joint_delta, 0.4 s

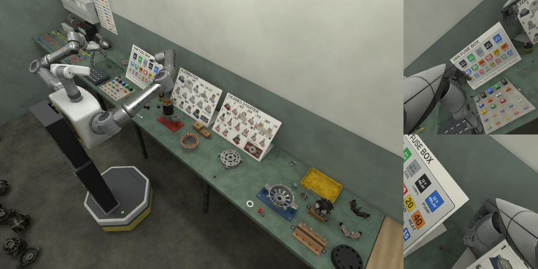R joints 102 29 -90 58 -89 49 -150, 776 71 215, 6 3 -100, 91 41 7, 10, tips 15 32 134, 16 68 135, 7 47 80, -11 43 72. L joints -9 86 44 138 88 -89 43, 432 458 305, 0 0 -100, -100 0 0, 104, tips 9 10 133, 25 -112 135, 6 -113 135, -11 -113 131. Torso joints 698. Base. Camera -208 -1155 1254, 49 43 -76, 67 -74 2

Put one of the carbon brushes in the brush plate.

R442471464504435434562501t500500500i499501500m500500499r500500501 B500500500
